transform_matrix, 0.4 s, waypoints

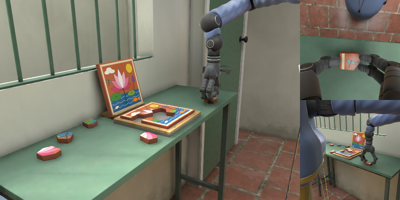R 359 -508 821, 1 0 -100, 62 78 1, 46, tips 0 -36 161, 15 32 160, -15 32 161. Base. Camera 753 712 1189, -7 -96 -28, -100 8 -2
matrix: -0.784 0.621 0.012 0.359 0.621 0.784 0.003 -0.508 -0.008 0.010 -1.000 0.821; gripper: 0.046; thumb: 0.000 -0.036 0.161; index: 0.015 0.032 0.160; middle: -0.015 0.032 0.161
base: 0.000 0.000 0.000

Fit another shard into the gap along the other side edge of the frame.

matrix: -0.835 0.550 0.015 0.369 0.550 0.835 -0.002 -0.502 -0.013 0.006 -1.000 0.839; gripper: 0.031; thumb: 0.000 -0.027 0.157; index: 0.015 0.025 0.158; middle: -0.015 0.025 0.158
